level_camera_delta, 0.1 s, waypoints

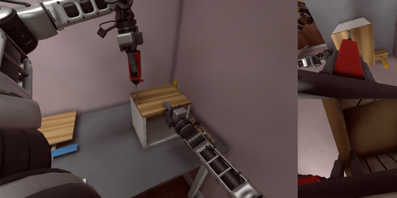R 77 368 467, -40 0 92, 0 100 0, 15. L -51 179 475, 17 99 -1, 10 0 100, 42. Base. Head 39 35. Camera 1361, 0 57 82, 100 0 0

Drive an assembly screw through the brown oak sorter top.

R500500500500501500485 L501508500500503501490 B500500500 E500500
